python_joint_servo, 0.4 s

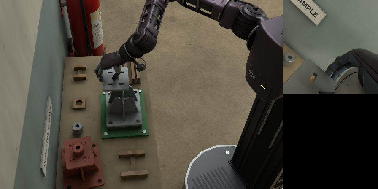R joints 102 63 -110 115 42 -69 85, 543 -275 171, 19 -7 -98, 92 -33 20, 27, tips 13 19 104, 20 58 105, 5 58 105, -9 35 47, -18 35 43. Torso joints 689. Base. Camera 797 554 1088, -28 -59 -76, -91 41 1
arm.servo_j([1.785, 1.095, -1.923, 2.013, 0.728, -1.202, 1.492])
arm.gripper.move(0.027)
arm.move_thumb(0.013, 0.019, 0.104)
arm.move_index(0.020, 0.058, 0.105)
arm.move_middle(0.005, 0.058, 0.105)
arm.move_ring(-0.009, 0.035, 0.047)
arm.move_little(-0.018, 0.035, 0.043)
torso.move(0.689)
base.move(0.000, 0.000, 0.000)

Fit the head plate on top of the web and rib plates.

arm.servo_j([1.763, 1.025, -1.943, 2.078, 0.702, -1.270, 1.608])
arm.gripper.move(0.012)
arm.move_thumb(0.016, 0.048, 0.094)
arm.move_index(0.018, 0.044, 0.101)
arm.move_middle(0.005, 0.047, 0.100)
arm.move_ring(-0.009, 0.036, 0.047)
torso.move(0.688)
